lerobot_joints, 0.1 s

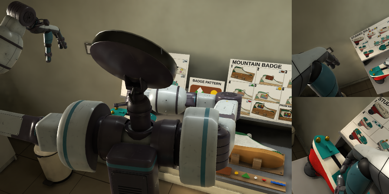R joints 79 11 -88 105 34 -84 76, 577 229 212, 0 -1 -100, 95 31 0, 6, tips 25 39 133, 27 76 135, 9 56 92. L joints -3 90 57 114 93 -96 24, 454 521 681, 0 0 -100, -100 0 0, 119, tips 21 14 152, 30 -130 154, 6 -130 154. Torso joints 558. Base. Camera -634 -244 1216, 79 26 -56, 24 -97 -10
{"right_j1.pos": 78.6, "right_j2.pos": 11.1, "right_j3.pos": -88.0, "right_j4.pos": 104.5, "right_j5.pos": 34.0, "right_j6.pos": -83.6, "right_j7.pos": 75.6, "right_grip.pos": 5, "right_thumb_x.pos": 24.5, "right_thumb_y.pos": 39.0, "right_thumb_z.pos": 133.2, "right_index_x.pos": 26.5, "right_index_y.pos": 75.6, "right_index_z.pos": 135.1, "right_middle_x.pos": 8.9, "right_middle_y.pos": 55.7, "right_middle_z.pos": 91.8, "left_j1.pos": -3.3, "left_j2.pos": 89.7, "left_j3.pos": 56.7, "left_j4.pos": 114.4, "left_j5.pos": 92.8, "left_j6.pos": -96.5, "left_j7.pos": 24.3, "left_grip.pos": 100, "left_thumb_x.pos": 21.4, "left_thumb_y.pos": 13.5, "left_thumb_z.pos": 151.9, "left_index_x.pos": 29.9, "left_index_y.pos": -129.6, "left_index_z.pos": 153.6, "left_middle_x.pos": 5.8, "left_middle_y.pos": -130.1, "left_middle_z.pos": 154.5, "t1.pos": 558.0, "forward.pos": 0.0, "left.pos": 0.0, "turn_left.pos": 0.0}

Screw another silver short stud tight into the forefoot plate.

{"right_j1.pos": 78.6, "right_j2.pos": 11.1, "right_j3.pos": -88.0, "right_j4.pos": 104.5, "right_j5.pos": 34.0, "right_j6.pos": -83.6, "right_j7.pos": 75.6, "right_grip.pos": 5, "right_thumb_x.pos": 15.3, "right_thumb_y.pos": 40.1, "right_thumb_z.pos": 133.1, "right_index_x.pos": 35.3, "right_index_y.pos": 73.5, "right_index_z.pos": 135.0, "right_middle_x.pos": 8.9, "right_middle_y.pos": 55.7, "right_middle_z.pos": 91.5, "left_j1.pos": -3.3, "left_j2.pos": 89.7, "left_j3.pos": 56.7, "left_j4.pos": 114.4, "left_j5.pos": 92.8, "left_j6.pos": -96.5, "left_j7.pos": 24.3, "left_grip.pos": 100, "left_thumb_x.pos": 21.4, "left_thumb_y.pos": 13.5, "left_thumb_z.pos": 151.9, "left_index_x.pos": 29.9, "left_index_y.pos": -129.6, "left_index_z.pos": 153.6, "left_middle_x.pos": 5.8, "left_middle_y.pos": -130.1, "left_middle_z.pos": 154.5, "t1.pos": 558.0, "forward.pos": 0.0, "left.pos": 0.0, "turn_left.pos": 0.0}
